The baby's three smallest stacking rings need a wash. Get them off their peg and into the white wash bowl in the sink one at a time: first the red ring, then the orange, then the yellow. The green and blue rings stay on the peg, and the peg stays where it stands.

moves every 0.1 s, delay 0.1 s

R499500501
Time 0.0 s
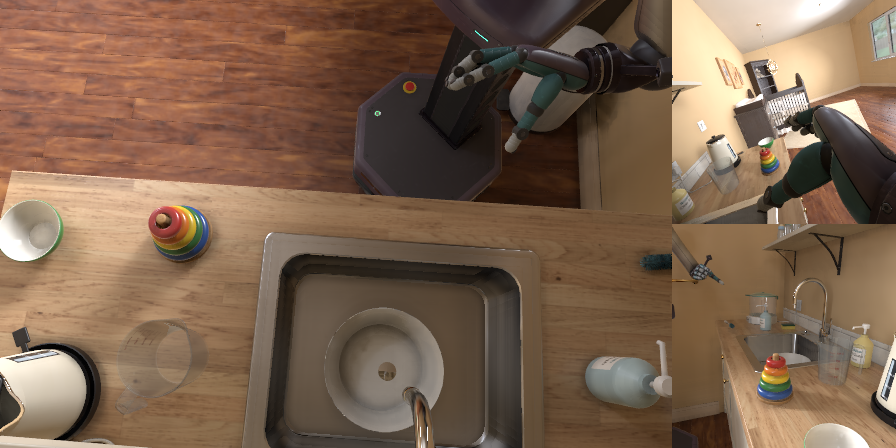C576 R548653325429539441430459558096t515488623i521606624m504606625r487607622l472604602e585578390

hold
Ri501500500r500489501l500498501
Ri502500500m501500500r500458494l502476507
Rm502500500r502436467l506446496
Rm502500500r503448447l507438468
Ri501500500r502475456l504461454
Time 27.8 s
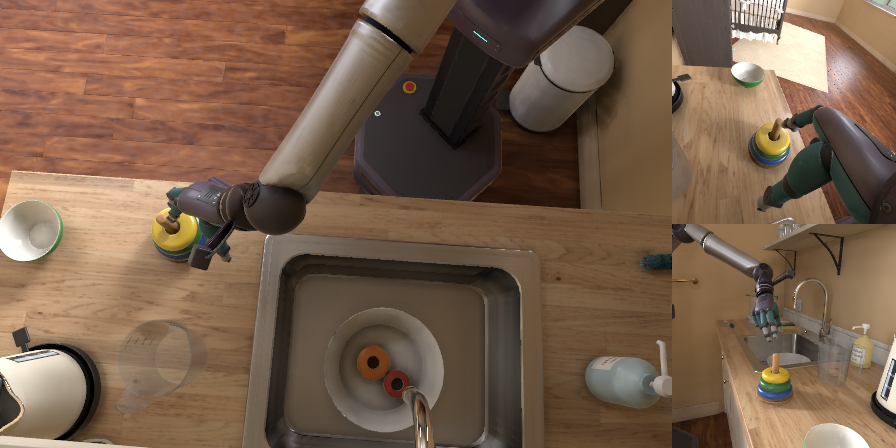C576 R439695294476593474423498564096t515489623i524600626m506604625r490540566l479539559e528610354

R461507523
R476506515
R488503509
hold
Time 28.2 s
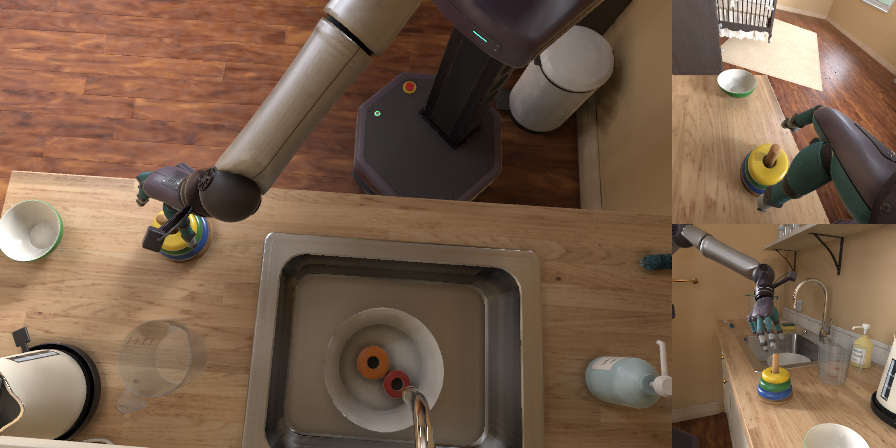C576 R427697300475594475426498567096t515489623i524600626m506604625r490540566l479539559e520615355

hold
hold
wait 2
R497508503
R493519504
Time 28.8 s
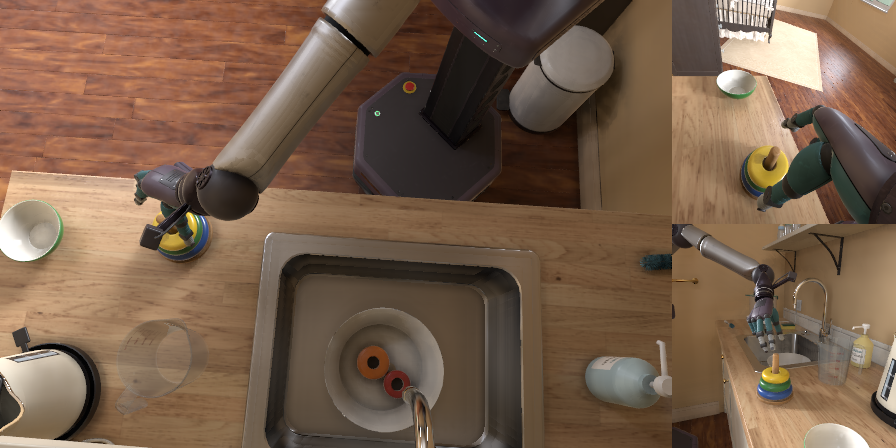C576 R426697301475593475426498567096t515489623i524600626m506604625r490540566l479539559e519616356

R489534505499500500500e491522493
R489544505
R492547505
R495543504
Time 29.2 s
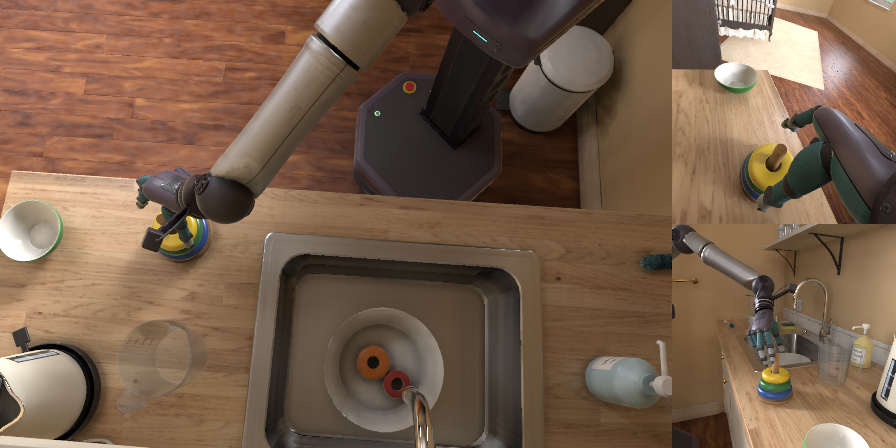C576 R423708302475593475426498567096t515489623i524600626m506604625r490540566l479539559e517621354

R498534502
R500527501
R500517501
hold
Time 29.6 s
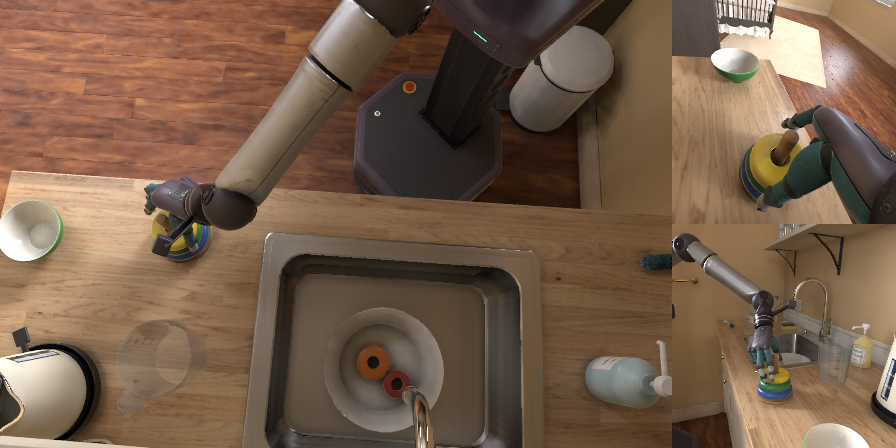C576 R422719302475593474426498567096t515489623i524600626m506604625r490540566l479539559e514628352

hold
R501500502
hold
R501499502500499500500
hold
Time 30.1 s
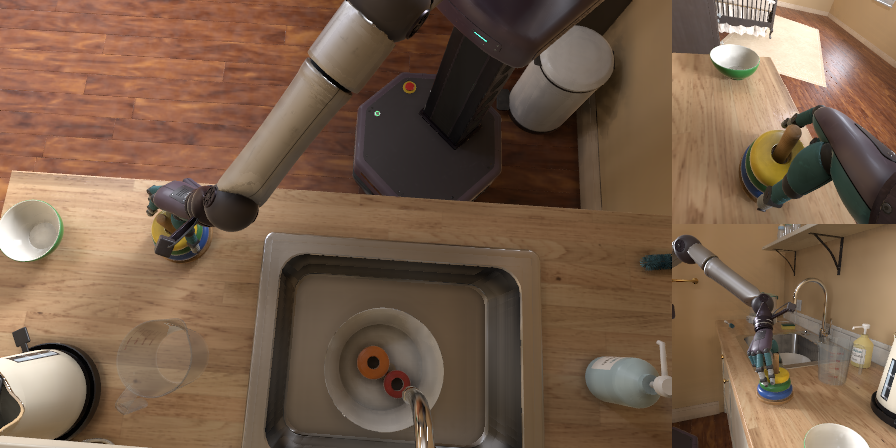C576 R422721302475593474426498567096t515489623i524600626m506604625r490540566l479539559e514629352

hold
Rt500509501i500499499m500494500
Rt500515501i500493499m500488500
Rm500488500
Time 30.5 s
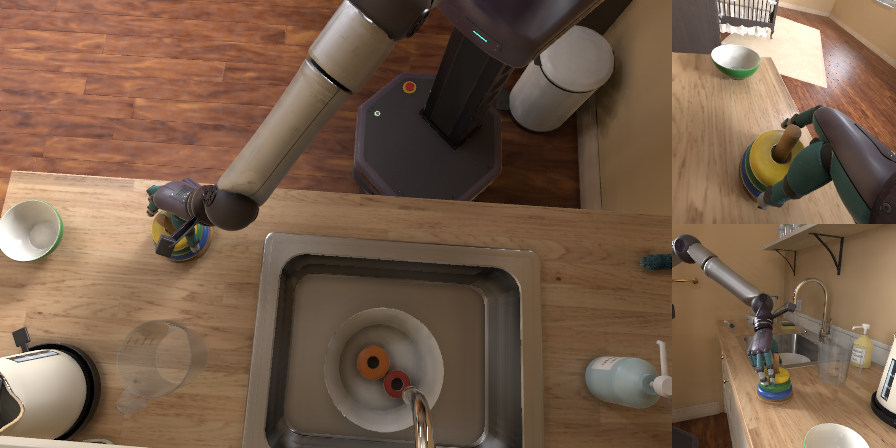C576 R423721302475593474425498567090t515494624i524597627m506601625r490540566l479539559e514629352

Rt500509500i500496498m500489500
Rt500499500i500506499m501500500
R500499501t500507501i500500501m500498500r500500499
Rt500515500i500496501m500494499r500500497l500500498
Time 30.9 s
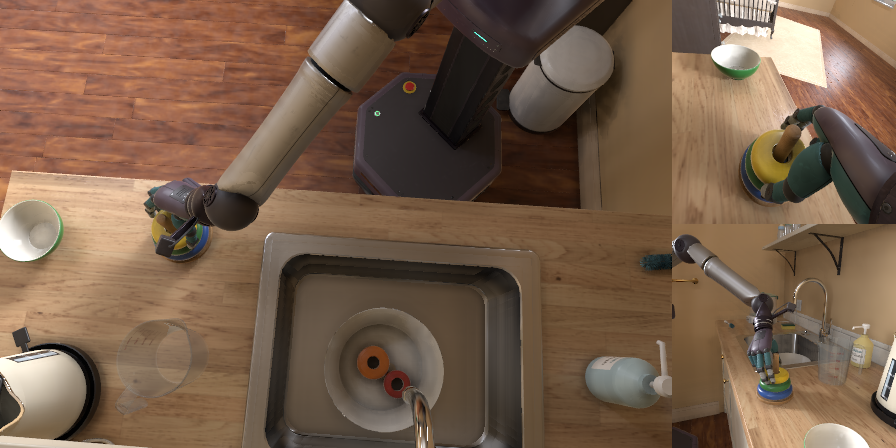C576 R423721302475593474426498567080t515500624i524597625m506594625r490540566l479539559e514629352

Rt500520500i499491501m500491499
Rt500517500m500490500r500500497l501500497
Rt501517500i499492501m500488500r500500497
Rl501501498
Rm500488499r500500497l500500498
Rm500489499l500500498
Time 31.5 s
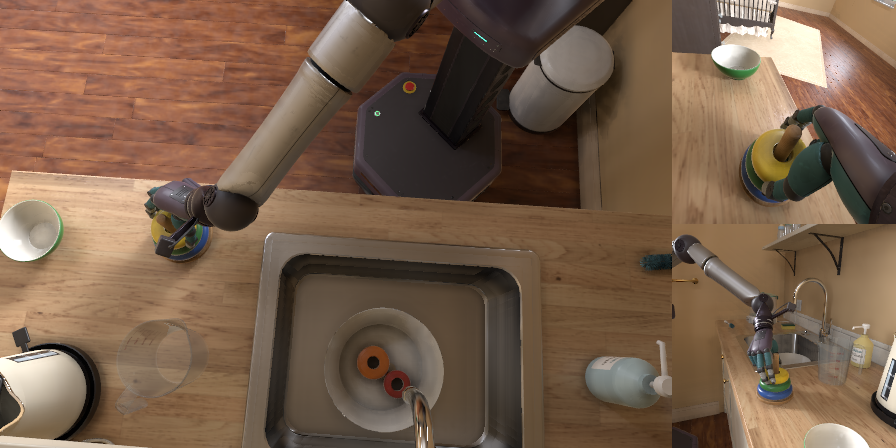C576 R422721302475593474426498567075t515504625i524594626m506594625r491540561l480540555e514629352

Ri500494500r500500497l500500498
hold
R500498502r499501498l500501498
R500489502
R500479502
R500466501r500501499l500501499e505483505
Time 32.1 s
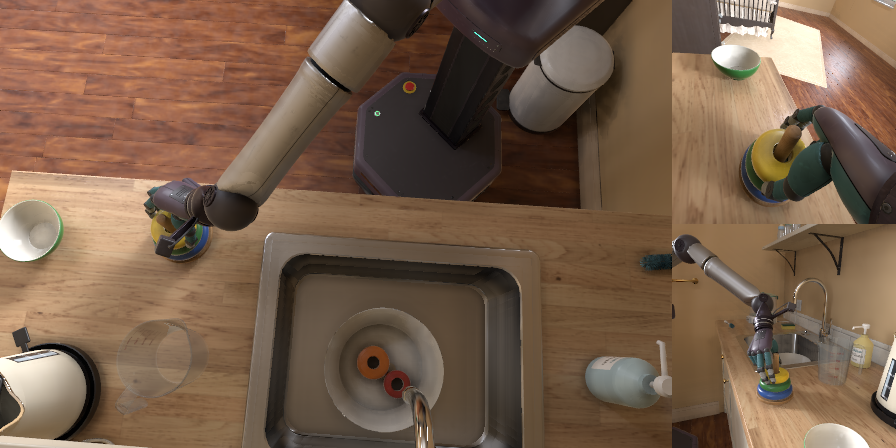C576 R422720302475593474425498567075t516504625i524593626m506593625r490541558l479540552e514629352

R501456501e507478506
R501448501
R503444501i499494501r500501499l500501499
R511445497500499500500
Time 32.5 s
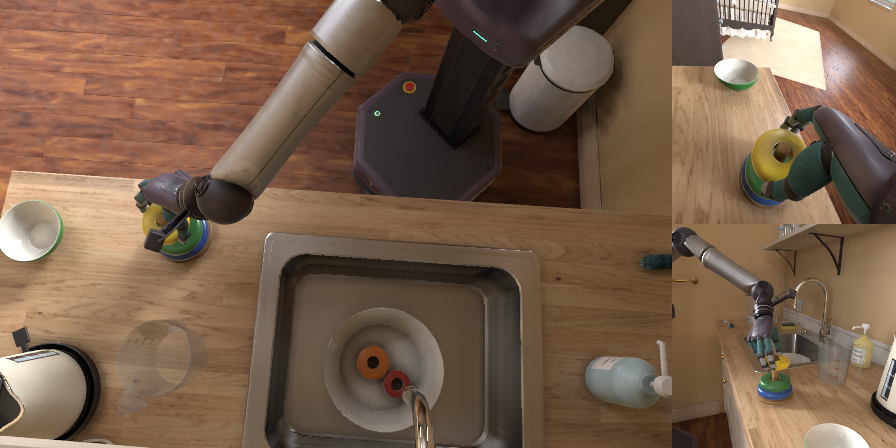C576 R422708302475593474426498567075t516504625i524593626m506593625r490541557l478541551e516622354

R523450492500497500500
R540466485500493500500
R553484479500489500500e532472500
R561501475500486500500
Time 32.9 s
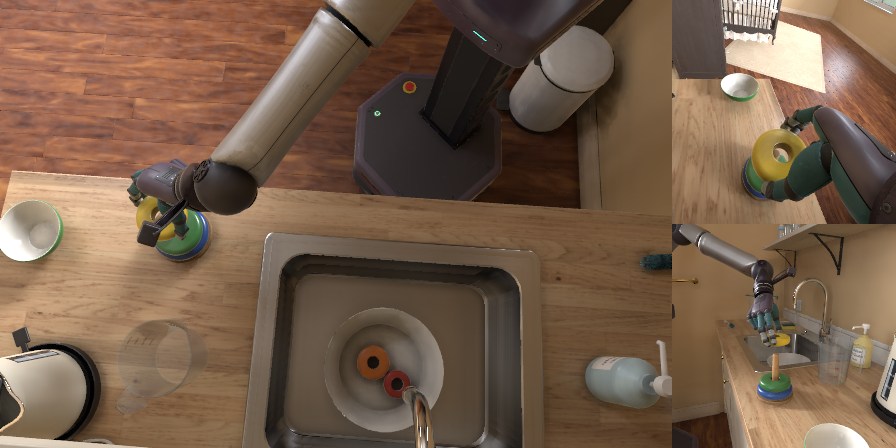C576 R428693300475593474424498565075t516504625i524593626m506593625r490542556l478542551e521612357

R564511474500485500500
R564516474500484500500
R564518475499484499500
R564520475499483499500e530492492
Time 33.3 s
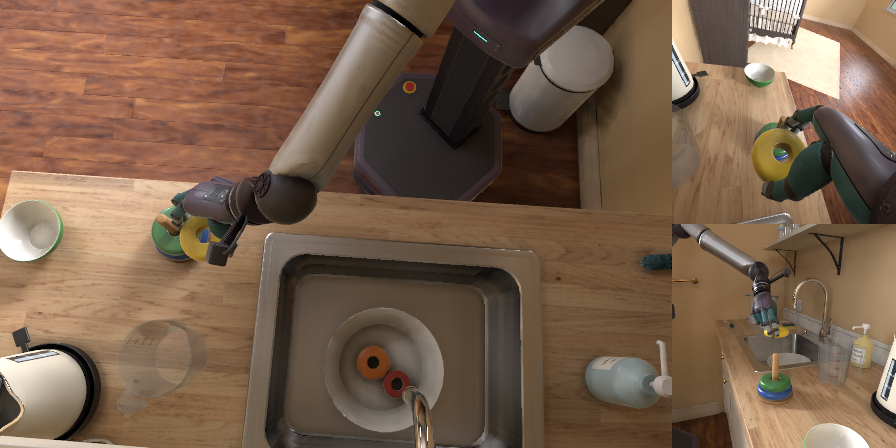C576 R448694291479593470415498552075t516504625i524593626m506593625r490542556l478542551e531605356

R564521474500483499500e530495490
R564522473500483500500e529499488
R563522473500484500500e526502488
R561524472500484500500t499517499r500501500e525506487
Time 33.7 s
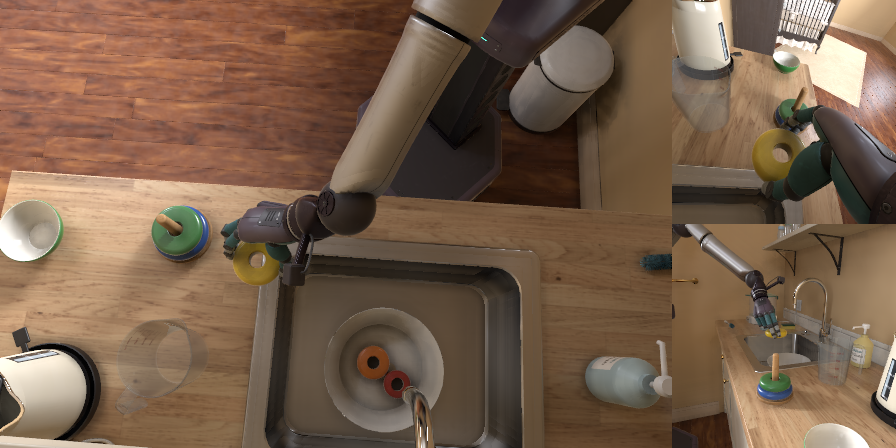C576 R468701282486593467406498535075t516504625i524593626m506593625r490542556l478542551e540603353

R560526470500484500500
R557529468499483500500
R556531467499483500500
R553534465499483499500
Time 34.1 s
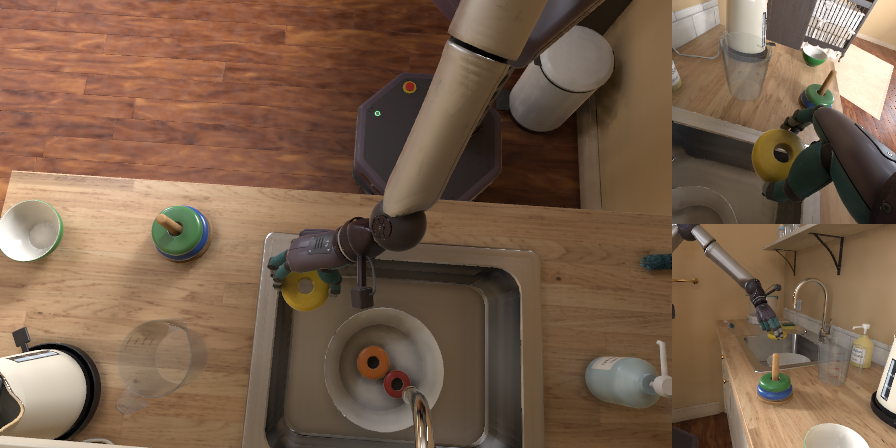C576 R487709272492593465402498518075t515504624i524593626m506593625r490543556l478542551e548605349

R550536463500484499500e518528477
R546538462500484500500e516533476
R543540460500484500500t501518500e514539475
R539543459499484500500
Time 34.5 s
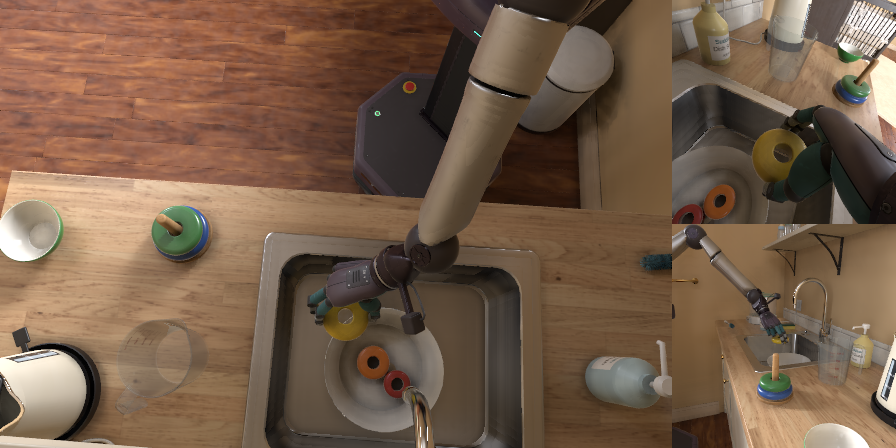C576 R503721260499593464400499501075t515504624i524593626m506593625r490543556l478542551e553613342

R535545458499485500500
R531546458499488500500
R528545460499491500500
R522538467
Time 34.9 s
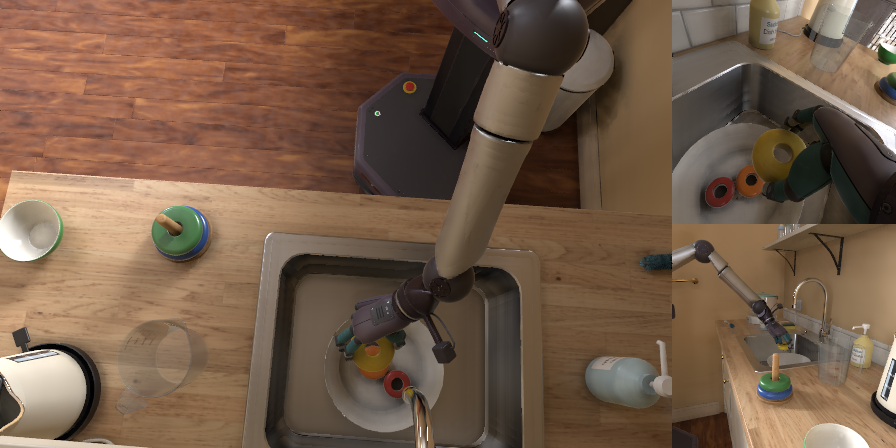C576 R515735246504593464401499484075t515504624i524593626m506593625r490543556l478542551e556627335

R517529475
R510517485
hold
R502502498
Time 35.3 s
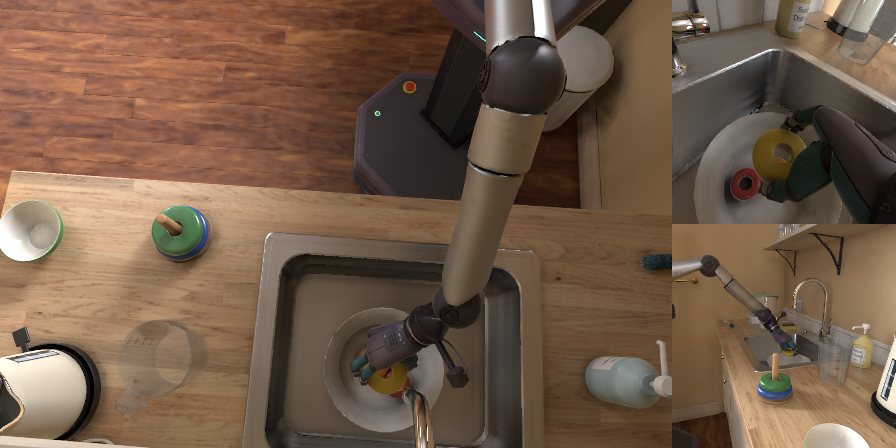C576 R521746237506593464402499480075t515504624i524593626m506593625r490543556l478542551e555641331

hold
Rt502518500
hold
R500501501
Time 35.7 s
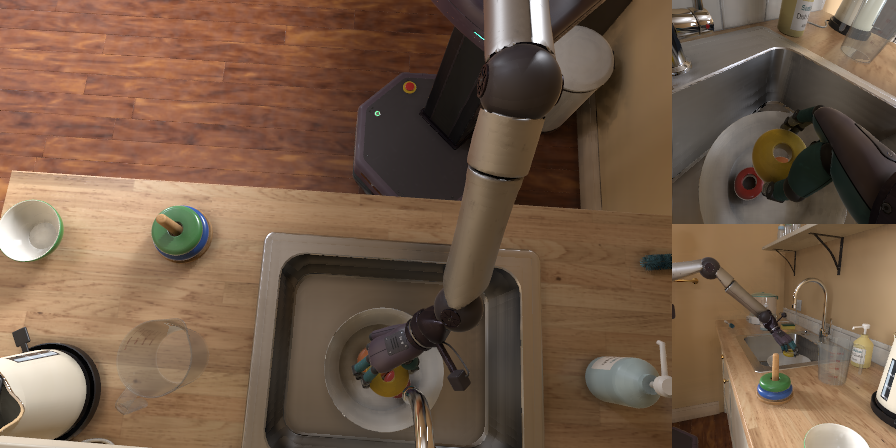C576 R522747236506593464402499480075t515504624i524593626m506593625r490543556l478542551e556643330

R500510501500499500500
R500523501
R500539501501499500500e502538495
R500549501
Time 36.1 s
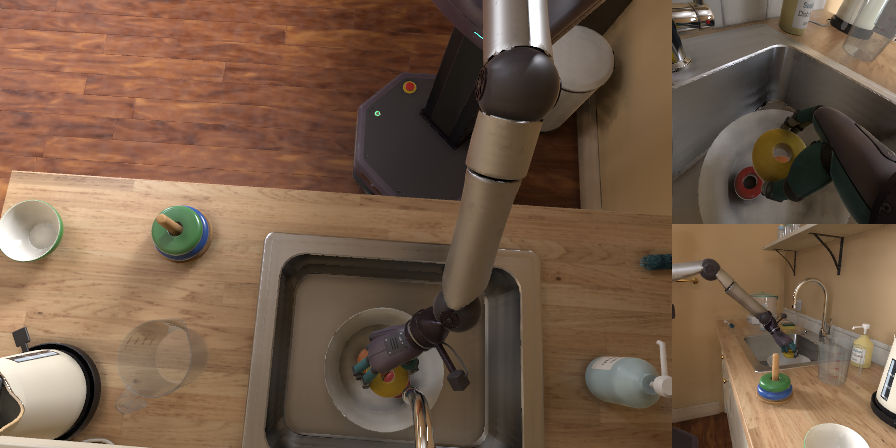C576 R522749236506593464402499479074t516504625i524593626m506593625r490543556l478542551e555645330

R501549502
R501542502
R501532502
R500523502
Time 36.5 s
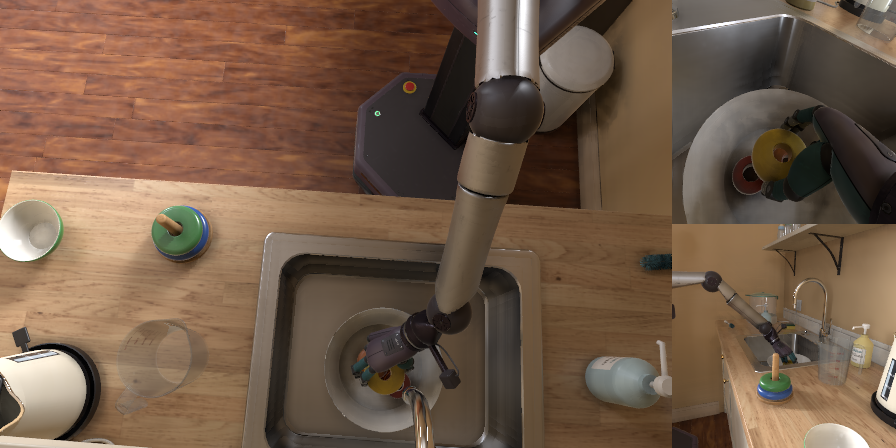C576 R522764236506593465402499479074t516504625i524593626m506593625r490543556l478542551e556659329

R500514502
hold
Rt500517500
hold
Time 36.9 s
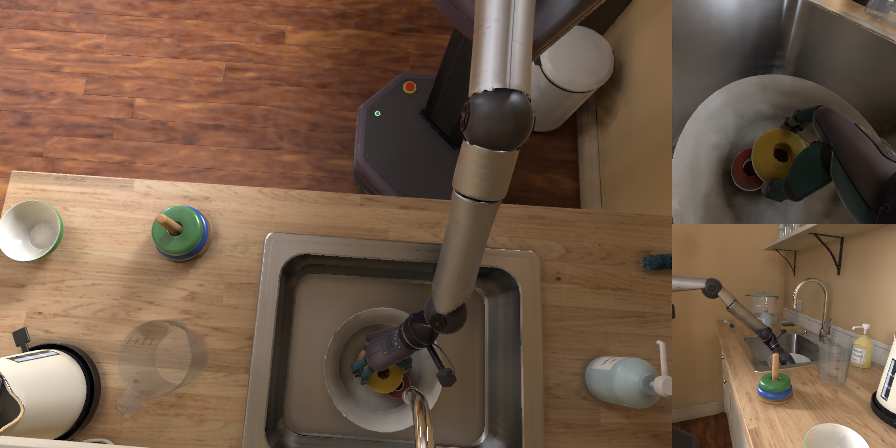C576 R522771236506593465402499479074t516504625i524593626m506593625r490543556l478542551e555666329

hold
R500500501t500509500i500497500m500495500
Rt500501500i500501500m500500501
Rt500498500i500502500m500502500
R500497502t500496500i500504500m500504500
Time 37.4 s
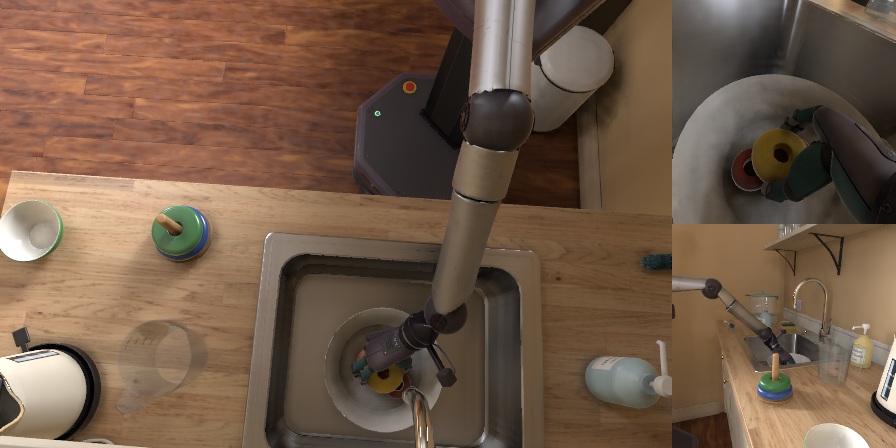C576 R522771236506593465402498479076t516503625i524594626m506594625r490543556l478542551e555666329

R500492502500500500500t500488499i500509499m500510499r500499502l500499501
R500483502t500487499i500509499m500510500r500497503l501497503
R500470501t499491499i500505499m500506500r500498506l500499504
R500457502r500499504l500499503
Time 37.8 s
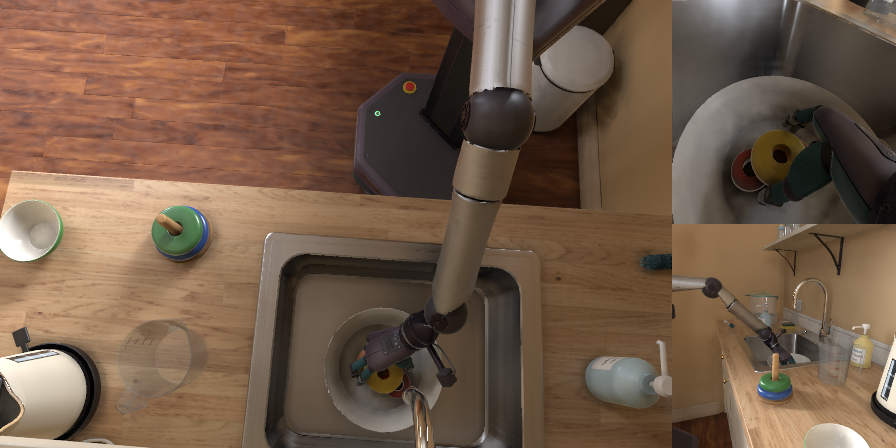C576 R522769236506593465402499479096t516492624i524603625m506603625r490541558l478541552e555664329

R501444506r500500503l500499506e505445502
R501436513r500500502
R502434524r500500502
R503436535r500500502
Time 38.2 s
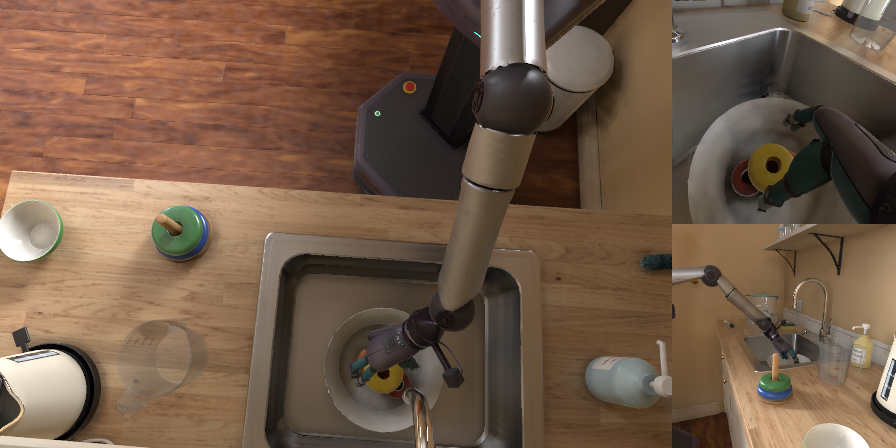C576 R522754237506593464402498479096t515489623i524604625m506605625r490540562l478539558e557648329

R503439544r500500502
R504441549r500500502e518429527
R504444553
R504445555
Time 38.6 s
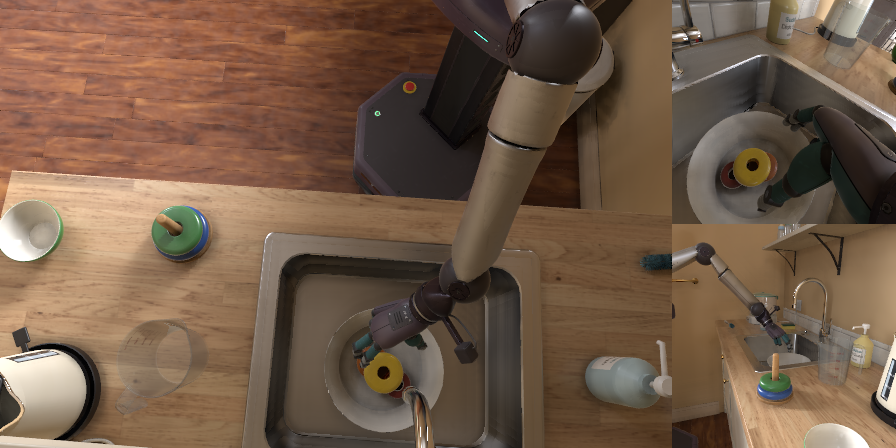C576 R523735248506593464402498479096t515489623i524604625m506605625r490540565l478539559e561624335

R504447555
R503450552
R503459545
R502468535
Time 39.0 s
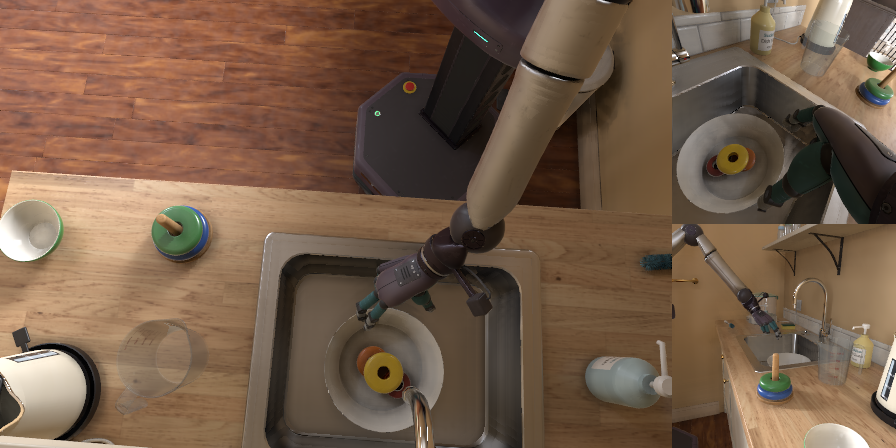C576 R524718265506593464402498479096t515489623i524604625m506605625r490540565l478539559e566605347

R502480523
hold
hold
hold
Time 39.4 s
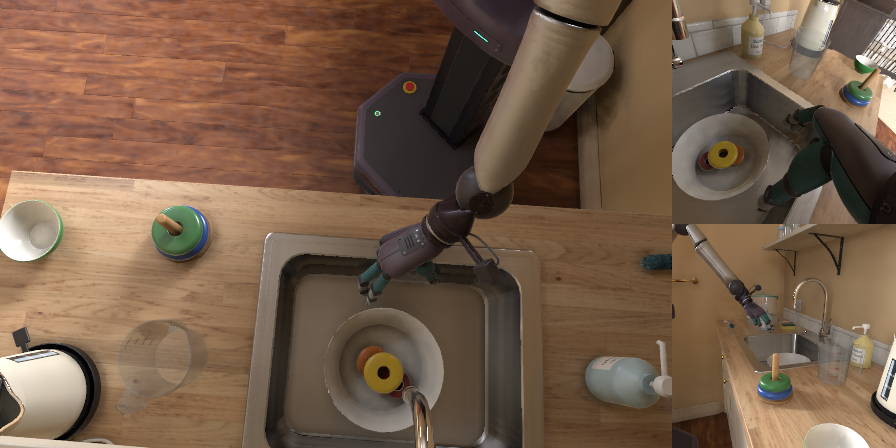C576 R524710273506593464402498479096t515489623i524604625m506605625r490540565l478539559e567596355

hold
hold
hold
hold
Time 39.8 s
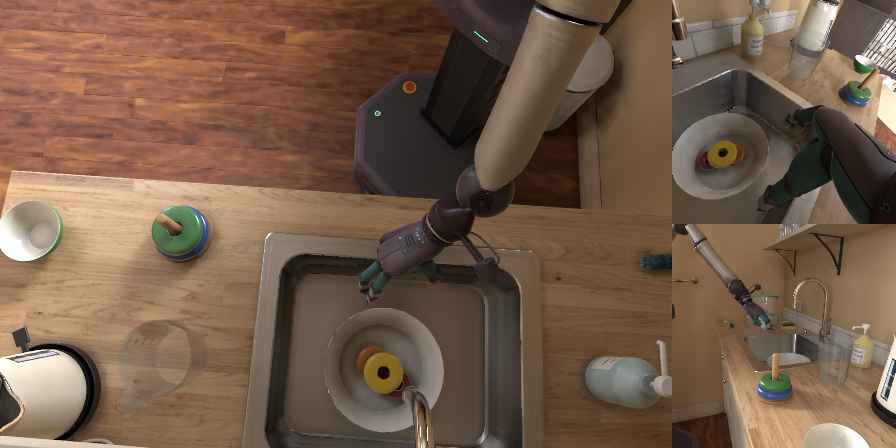C576 R524710273506593465402498479096t515489623i524604625m506605625r490540565l478539559e567596355

hold
hold
hold
hold
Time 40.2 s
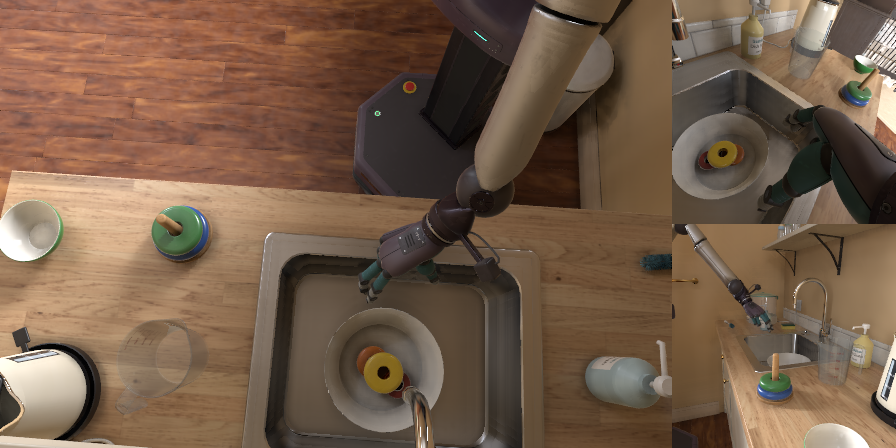C576 R524710273506593465402499479096t515489623i524604625m506605625r490540565l478539559e567596355

done
